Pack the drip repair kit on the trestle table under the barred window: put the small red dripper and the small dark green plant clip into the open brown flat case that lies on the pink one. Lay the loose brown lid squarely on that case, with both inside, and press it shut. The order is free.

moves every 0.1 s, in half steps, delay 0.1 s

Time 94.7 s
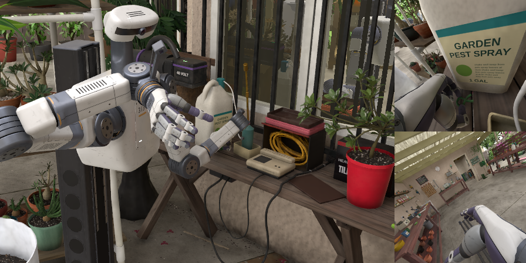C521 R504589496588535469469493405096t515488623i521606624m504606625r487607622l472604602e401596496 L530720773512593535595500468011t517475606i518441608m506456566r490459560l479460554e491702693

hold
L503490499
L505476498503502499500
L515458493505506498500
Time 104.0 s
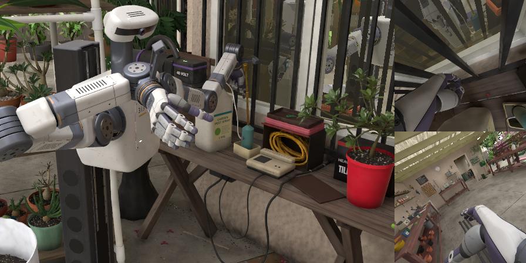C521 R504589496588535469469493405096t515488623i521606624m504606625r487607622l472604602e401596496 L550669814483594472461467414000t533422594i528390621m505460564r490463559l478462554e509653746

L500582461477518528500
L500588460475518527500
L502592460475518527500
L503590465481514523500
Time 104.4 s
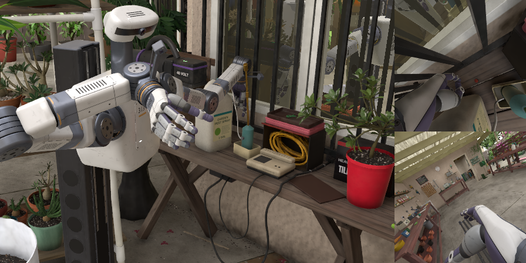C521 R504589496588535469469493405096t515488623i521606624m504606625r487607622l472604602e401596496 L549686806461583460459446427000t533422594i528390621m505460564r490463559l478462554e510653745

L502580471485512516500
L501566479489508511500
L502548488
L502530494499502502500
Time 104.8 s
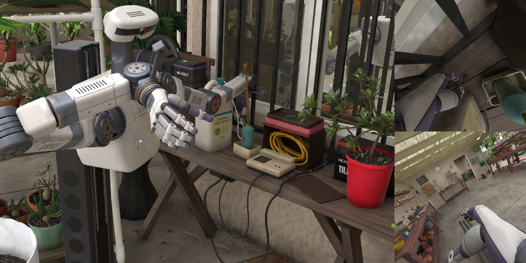C521 R504589496588535469469493405096t515488623i521606624m504606625r487607622l472604602e401596496 L549701800449574455461434436000t533422594i528390621m505460564r490463559l478462554e513653744

L503514499
L500504500500500500500
hold
hold
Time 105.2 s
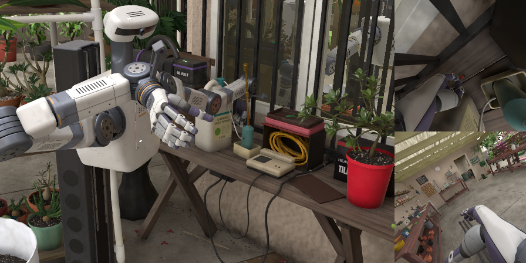C521 R504589496588535469469493405096t515488623i521606624m504606625r487607622l472604602e401596496 L549703800449574456461434436000t533422594i528390621m505460564r490463559l478462554e513654743

hold
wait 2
L503512497
L505524493
L504530491
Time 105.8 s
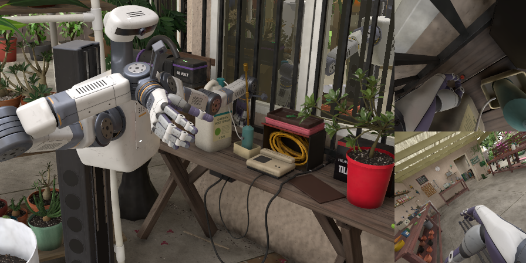C521 R504589496588535469469493405096t515488623i521606624m504606625r487607622l472604602e401596496 L549704800449574456461434436000t533422594i528390621m505460564r490463559l478462554e513654743

L503528493
L501524496
L501520498
L500512500
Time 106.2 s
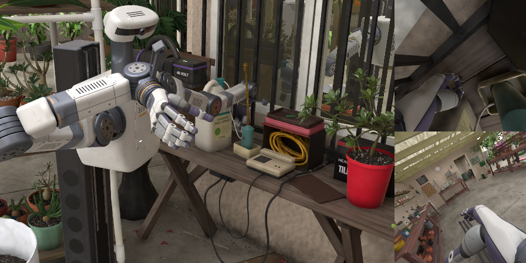C521 R504589496588535469469493405096t515488623i521606624m504606625r487607622l472604602e401596496 L550710798449574456461434436000t533422594i528390621m505460564r490463559l478462554e513656742

Li500500501
hold
hold
L495506509501498503500i501497499
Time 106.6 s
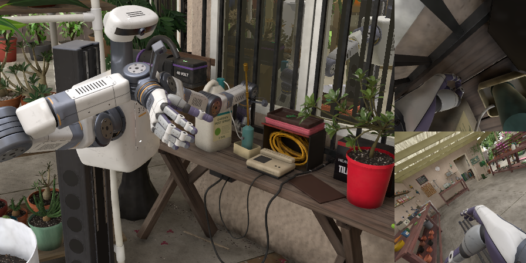C521 R504589496588535469469493405096t515488623i521606624m504606625r487607622l472604602e401596496 L550710798449574456460435436000t533422594i528393622m505460564r490463559l478462554e513656742

L493506519505494504500
L491506524509486505500
L491506524511482504500
L493508523516476504500i500495498
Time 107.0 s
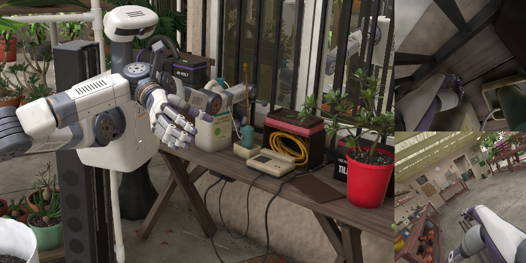C521 R504589496588535469469493405096t515488623i521606624m504606625r487607622l472604602e401596496 L549711801450575456464436432000t533422594i529394623m505460564r490463559l478462554e514653743

L494510521516472504500i500494498
L497510518516472504500i500494497
L499510515512476502500i501493497
L499508508509480504500i501493497
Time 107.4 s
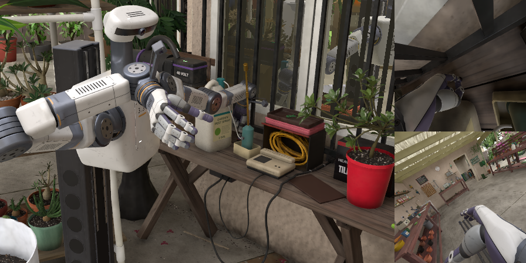C521 R504589496588535469469493405096t515488623i521606624m504606625r487607622l472604602e401596496 L549711806457579457478444420000t533422594i528393622m505460564r490463559l478462554e513652743

L498506506506486502500
L497494503502492501500i501495498
L497482503500496500500i502496498
L496466509501494496500i501499500
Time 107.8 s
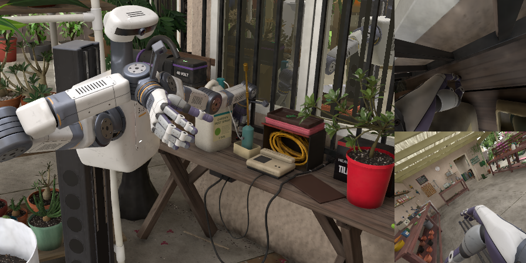C521 R504589496588535469469493405096t515488623i521606624m504606625r487607622l472604602e401596496 L549712807461581457486449415000t533422594i529387620m505460564r490463559l478462554e513653743

L496458516505488491500i500503502
L497460520509480488500i499504502
L499468521511474489500
L499478519511470493500
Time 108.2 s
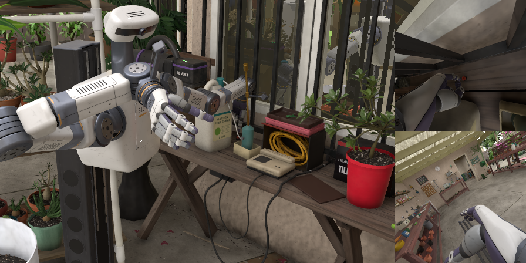C521 R504589496588535469469493405096t515488623i521606624m504606625r487607622l472604602e401596496 L549705810468584457491452413000t533422594i529388621m505460564r490463559l478462554e511654744

L501484515512466496500i500501500
L502488511511468498500
L505490510510474497500
L504492512509482499500
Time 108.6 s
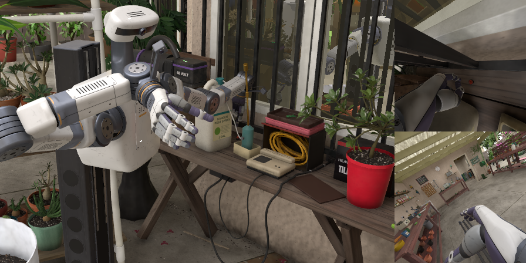C521 R504589496588535469469493405096t515488623i521606624m504606625r487607622l472604602e401596496 L550702813481589458509459409000t533422594i529390621m505460564r490463559l478462554e511653744

L506492513507490498500
L504496508504494500500
hold
L500500500
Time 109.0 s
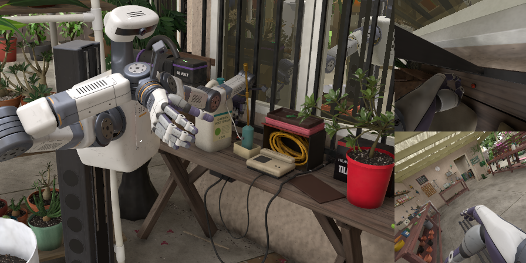C521 R504589496588535469469493405096t515488623i521606624m504606625r487607622l472604602e401596496 L551700815486591461517463408000t533422594i529390621m505460564r490463559l478462554e512651745

hold
L500500500
Lt500502502i499500500
Lt499515515i496501501m500499502
Lt493547531i491502502m501499505r500500501l500500501
Lt489574528i490503502m501498507r500499503l501500502
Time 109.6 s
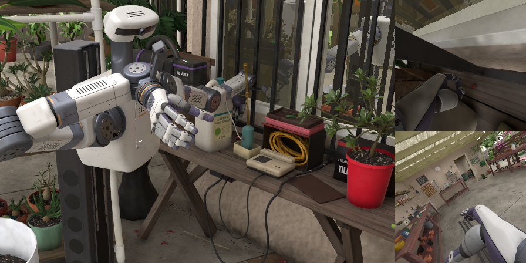C521 R504589496588535469469493405096t515488623i521606624m504606625r487607622l472604602e401596496 L551700815486591461517464408000t533425598i528390621m505460564r490463559l478462554e512651745

Lt487569516i492504502m501499506r500498506l501499504
Lt487551500i494503501m500498505
Lm500498504l500499503
Lt496511497
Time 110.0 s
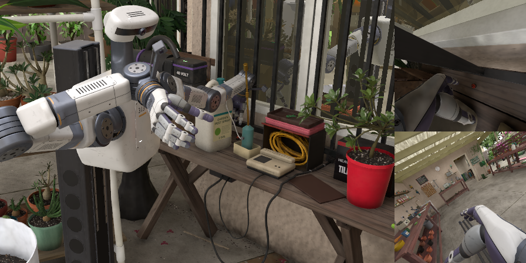C521 R504589496588535469469493405096t515488623i521606624m504606625r487607622l472604602e401596496 L551700815486591461517464408060t519501626i517394624m506458572r490461564l479461558e512651745

Lr500499501
L500502500t500486501i500511502
L499506502503498499500t500487501
L501510503507496498500t500487500i500513500
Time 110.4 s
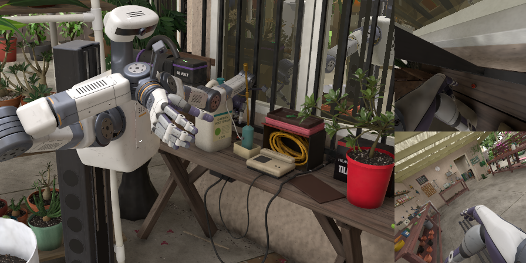C521 R504589496588535469469493405096t515488623i521606624m504606625r487607622l472604602e401596496 L551700815486591461517464408067t515509624i515397624m506456574r490460565l479461559e512651745

L500516504510496497500t500492496i500511493
L502522505511494498500t500490490i500511489
L502524507514492497500t500488483i501512483
L502526505516492497500i501510488
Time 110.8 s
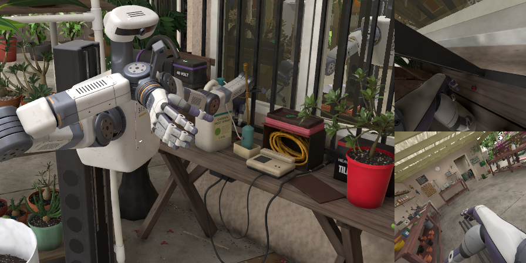C521 R504589496588535469469493405096t515488623i521606624m504606625r487607622l472604602e401596496 L551703816488593466520469407041t515492621i515415620m506456574r490460566l479461559e511655744

L500526506516492497500t501490491i501509493
L500526506516492497500t500496499i500503499m500500499
L502526507517490496500t500498499i500503500m500500499
L502526507517490496500t500497499i501504499
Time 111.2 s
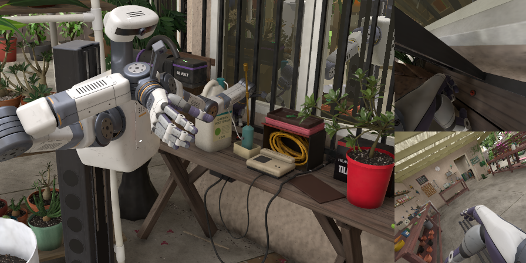C521 R504589496588535469469493405096t515488623i521606624m504606625r487607622l472604602e401596496 L552708818492597476524479405024t516481607i516427608m506456574r490460566l479461559e509661741

L502526507517492496500t501490496i502511496m500500497r500500498l500500498
L502526505517492496500t500499499i500502499m500500501r499500500l501500500
L502526505516492497500t501495499i501505499m500500499r500500499l500500499
L502526505516492497500t500504501i499494502m500500502r500500502l500500501
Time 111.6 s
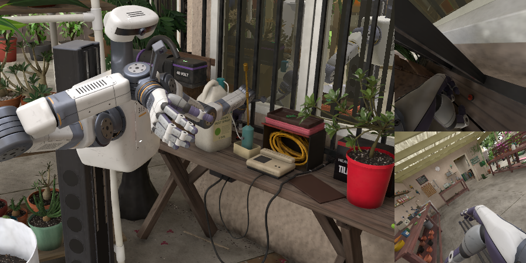C521 R504589496588535469469493405096t515488623i521606624m504606625r487607622l472604602e401596496 L552714820496599487530489405014t516475605i518434605m506456572r490460564l479461558e508667738

L502524507514492497500t500502501l500500501
L500520504512494496500
L500514504509494499500
L499510502506496500500
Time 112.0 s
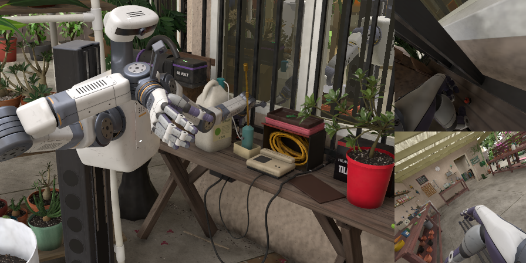C521 R504589496588535469469493405096t515488623i521606624m504606625r487607622l472604602e401596496 L553718821498600496535497406020t516478606i517429607m506456574r490460566l479461559e507670736

hold
L500502500
hold
hold
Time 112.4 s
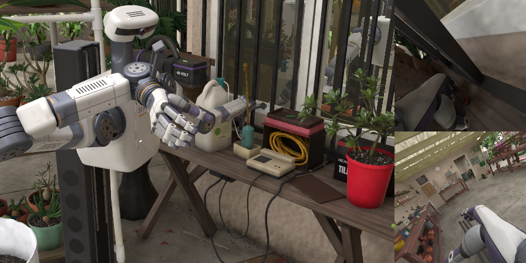C521 R504589496588535469469493405096t515488623i521606624m504606625r487607622l472604602e401596496 L553720822498600499536500407020t516478606i517428607m506456574r490460566l479461560e507671736

L500510500
L502522501
L502528501
L502528501
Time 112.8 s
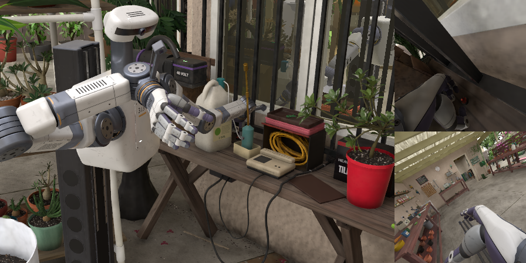C521 R504589496588535469469493405096t515488623i521606624m504606625r487607622l472604602e401596496 L553722822498600499536500407020t516478606i517428607m506456574r490460566l479461560e507670736

L500524500
L500520500
L500512500
hold
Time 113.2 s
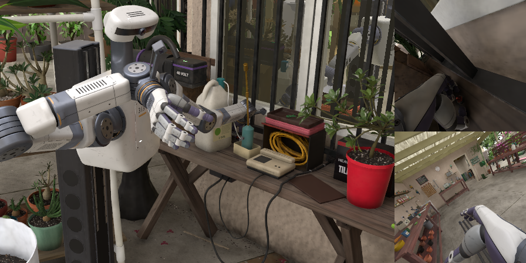C521 R504589496588535469469493405096t515488623i521606624m504606625r487607622l472604602e401596496 L553727822498600499536500407020t516478606i517428607m506456574r490460566l479461560e508670736

hold
L501504498500500500500
hold
Li500499501
Lt501495500i500504501
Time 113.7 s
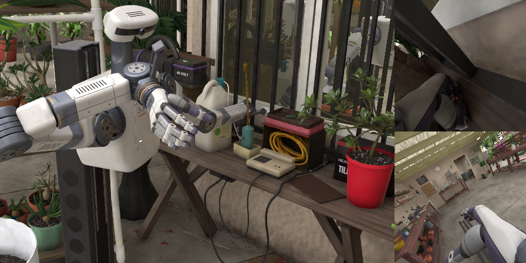C521 R504589496588535469469493405096t515488623i521606624m504606625r487607622l472604602e401596496 L553727822498600500536500407020t516478606i517428607m506456574r490460566l479461560e508670736

L500502500
hold
Li500505500
Lt500499500
Lt500503500i501505500
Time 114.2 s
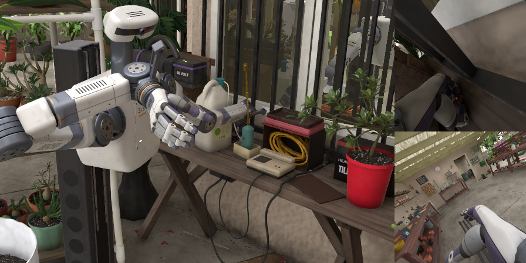C521 R504589496588535469469493405096t515488623i521606624m504606625r487607622l472604602e401596496 L553727822498600500536500407014t517473606i517432607m506456574r490460566l479461560e508670736

Lt499504500i500504501
Li500504501
Lt500502500i501504501
Li500505500
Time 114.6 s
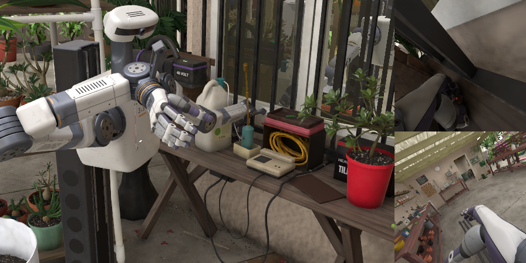C521 R504589496588535469469493405096t515488623i521606624m504606625r487607622l472604602e401596496 L553727822498600499536500407014t517476606i518437607m506456574r490460566l479461560e508670736

Li500505500
Li500505500
Li501505500
Li501505500
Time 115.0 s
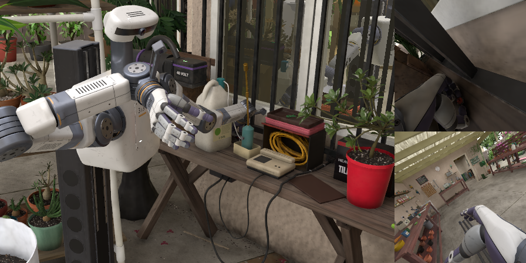C521 R504589496588535469469493405096t515488623i521606624m504606625r487607622l472604602e401596496 L553727822498600499536500407012t517477606i518442608m506456574r490460566l479461560e508670736

Li501505500
Lt500497499i500501499r500500499
Lt500495499i500502498m500500498r500500497l500500498
Lt500493498i500504497m500500497l501500497
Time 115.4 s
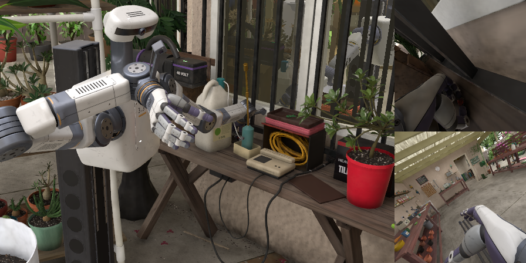C521 R504589496588535469469493405096t515488623i521606624m504606625r487607622l472604602e401596496 L553727822498600499536500407010t517477606i519446608m506456574r490460566l479461560e508670736

Lr500500497
Lm500500497r500500497l501499497
Lt500497498m500500497r500500497
Lm500500497r500500497l500500498
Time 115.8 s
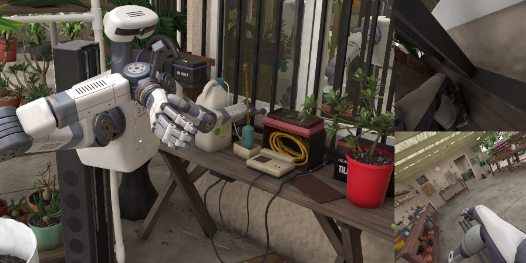C521 R504589496588535469469493405096t515488623i521606624m504606625r487607622l472604602e401596496 L553727822498600499536500407008t517473607i518443608m506456571r490460563l479461556e508670736

Lm500500497r500500497l500500498
hold
Lm500500497r500499497l500499498
hold
Lm500500497l500499498
Lr499499499
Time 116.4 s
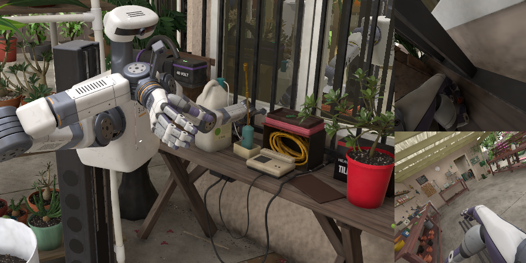C521 R504589496588535469469493405096t515488623i521606624m504606625r487607622l472604602e401596496 L553727822498600499536500407008t517473607i518443608m507456566r491459558l479460553e508670736

hold
Lm500499499r499499499l500499499
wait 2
L500502500
L500498500
L500492500
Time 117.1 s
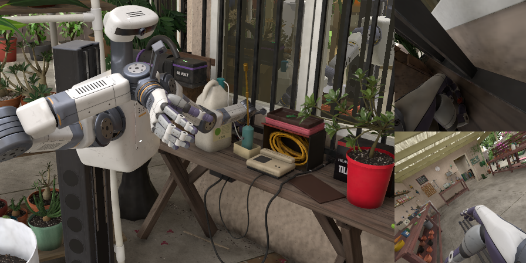C521 R504589496588535469469493405096t515488623i521606624m504606625r487607622l472604602e401596496 L553726822498600499536500407009t517473607i518443608m507455563r490458556l478458551e508670736

L500486500
L499478502
L499476502
L499474502
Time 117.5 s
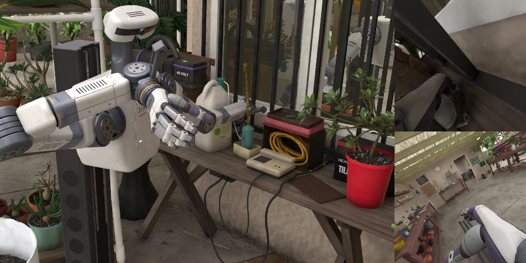C521 R504589496588535469469493405096t515488623i521606624m504606625r487607622l472604602e401596496 L553723822498600499536500407009t518473607i518443608m507455563r490458556l478458551e508670736

L500476500
L500484500
hold
hold
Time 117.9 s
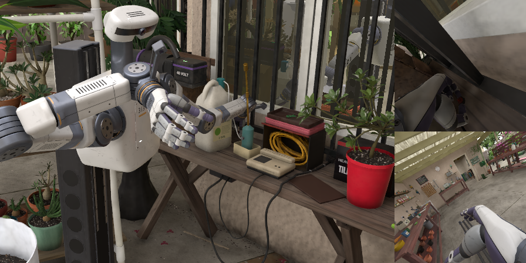C521 R504589496588535469469493405096t515488623i521606624m504606625r487607622l472604602e401596496 L553720822498600499536500407009t518473607i518443608m507455563r490458556l478458551e507670736

hold
L502482501499502497500
L503462499497504497500
L506436500494508493500
L510418502491512490500
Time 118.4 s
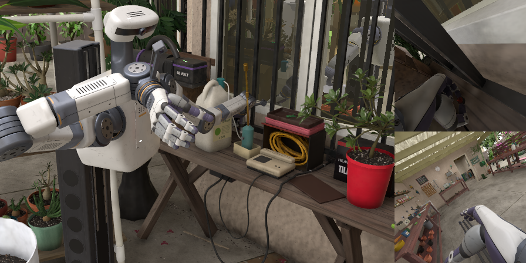C521 R504589496588535469469493405096t515488623i521606624m504606625r487607622l472604602e401596496 L553715822500600498534498406009t518473607i518443608m507455563r490458556l478458551e507670736

L515400506487518484500
L519390505484524481500
L524382505482528480500
L523382502481528478500
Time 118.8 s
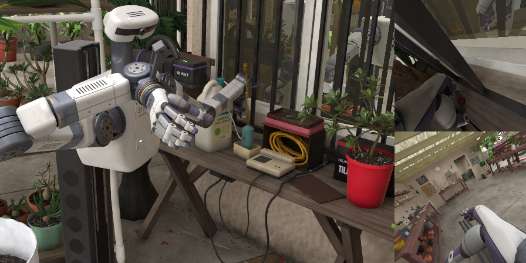C521 R504589496588535469469493405096t515488623i521606624m504606625r487607622l472604602e401596496 L557695822510599488521486403009t518473607i518443608m507455563r490458556l478458551e507666739

L517384496485526477500
L509384486493526478500
L498384471503524480500e495492507
L488388459512520479500e491516496
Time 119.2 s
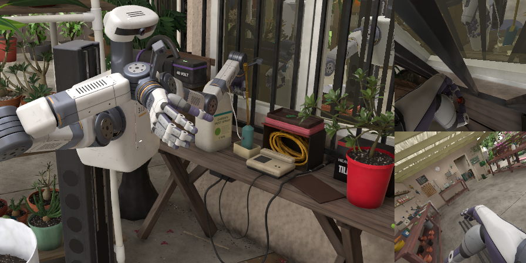C521 R504589496588535469469493405096t515488623i521606624m504606625r487607622l472604602e401596496 L560671820521595478500477403009t518473607i518443608m507455563r490458556l478458551e509656744

L477396447522514481500
L469408435530510483500t499498498i502507496r500499500
L464420425534506483500
L461432415535504481500
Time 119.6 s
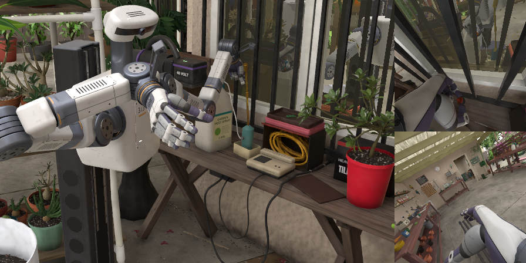C521 R504589496588535469469493405096t515488623i521606624m504606625r487607622l472604602e401596496 L556651809532595492488495401009t517473607i519443608m507455563r490458556l478458551e508662742

L463452405534500478500
L465472395530498477500
L471500384524496475500e478586421
L480520383520496475500e471590408
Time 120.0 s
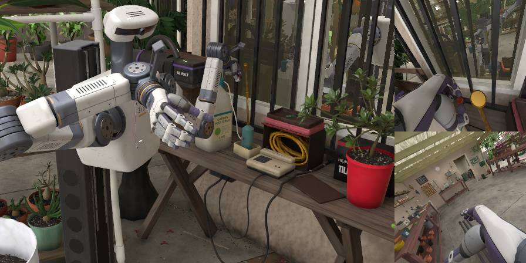C521 R504589496588535469469493405096t515488623i521606624m504606625r487607622l472604602e401596496 L549641791546588513490520403009t517473606i520443608m507455563r490457556l478458551e506676732

L500540387513494477500e470584399
L521548393506492483500
L554550407500490494500
L579544425494492504500
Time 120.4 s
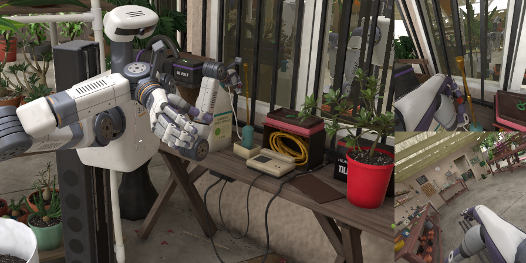C521 R504589496588535469469493405096t515488623i521606624m504606625r487607622l472604602e401596496 L551648769556580523498529404009t517473606i520443608m507455563r490457556l478458551e500692713

L602538444489492513500
L611532461487492518500
L618526472485492524500e575456505
L621524479484492526500e582444509
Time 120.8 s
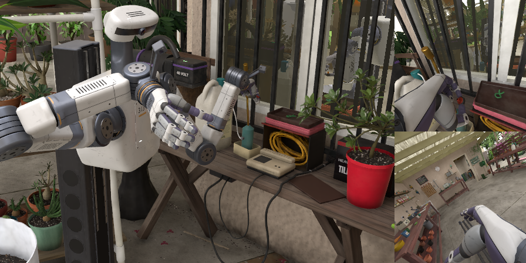C521 R504589496588535469469493405096t515488623i521606624m504606625r487607622l472604602e401596496 L571656759547586520501522403009t517473606i520443608m507455563r490457556l478458551e507692705

L621522486483492528500
L620524487483494528500
L619530489484494526500
L617536491484494526500
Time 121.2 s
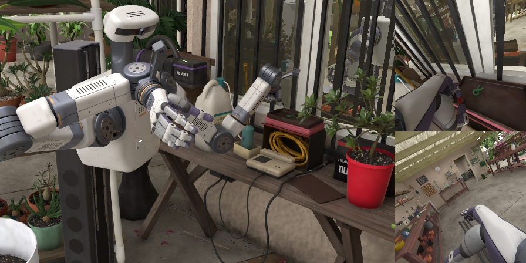C521 R504589496588535469469493405096t515488623i521606624m504606625r487607622l472604602e401596496 L594661755528595512503511401009t517473606i520443608m507455563r490457556l478458551e524679706

L603542492485496522500
L586544494487496518500
L560544495489498511500
L538538495493500506500
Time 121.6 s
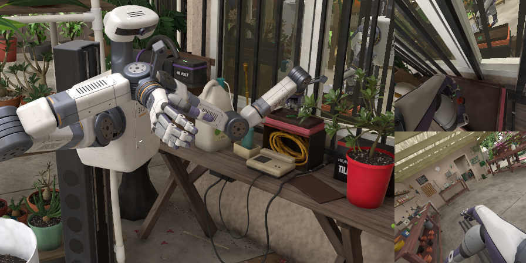C521 R504589496588535469469493405096t515488623i521606624m504606625r487607622l472604602e401596496 L613669754512599503506502400009t517473606i520443608m507455563r490457556l478458551e538664703

L520532497497500503500
L513524499
L507520498
L504518500
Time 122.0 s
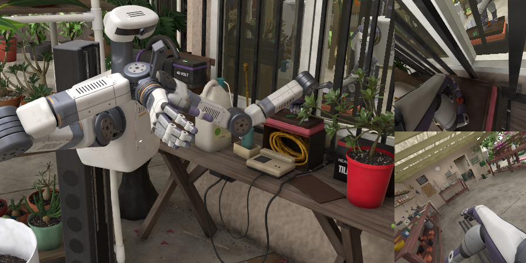C521 R504589496588535469469493405096t515488623i521606624m504606625r487607622l472604602e401596496 L617675753510599501506500400009t517473606i520443608m507455563r490457556l478458551e541660702

L501512498
L500506500
hold
hold
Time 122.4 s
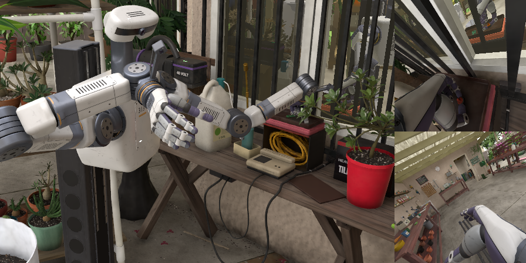C521 R504589496588535469469493405096t515488623i521606624m504606625r487607622l472604602e401596496 L617677753510599501506500400009t517473606i520443608m507455563r490457556l478458551e541661701

Lt500499499i500504498
L500498500t501500500i500501500
Lt500502500i500498500
Lt499505501i500495500
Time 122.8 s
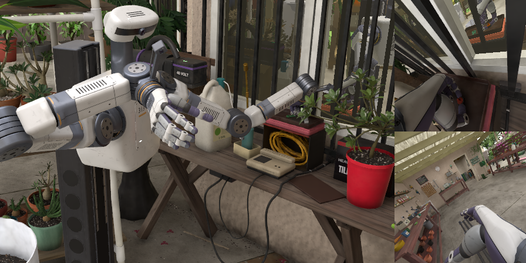C521 R504589496588535469469493405096t515488623i521606624m504606625r487607622l472604602e401596496 L617677753510599501506500400009t517474607i519443609m507455563r490457556l478458551e541661702

Lt498509500i499484499m500501503r500501502l500501501
Lt498509500i498485499m500500506r500501504l501503503
Lt500502499i498490499m500500506l500501504
Lt501497500i498498500m500500506r500501506l500501503
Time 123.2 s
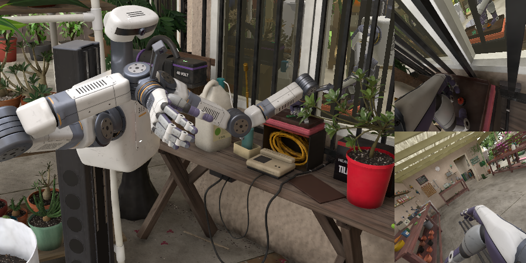C521 R504589496588535469469493405096t515488623i521606624m504606625r487607622l472604602e401596496 L617677753510599501506500400025t515483607i518428608m507456567r490458559l478460553e541661702

Lm500501505l500500506
L500498500m500501504r500501505
L500492500m500500503r500500502
L500482500r500500502
